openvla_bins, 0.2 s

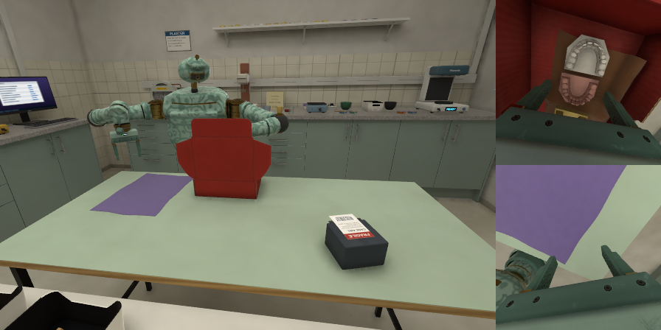R -564 -44 1135, 4 94 33, -85 21 -48, 83. L -94 68 1095, 2 94 35, 14 -35 93, 97. Base. Camera 487, -2 -94 -35

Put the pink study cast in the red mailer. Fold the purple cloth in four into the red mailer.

129 139 122 125 105 116 177 127 101 118 128 128 128 226 128 128 128
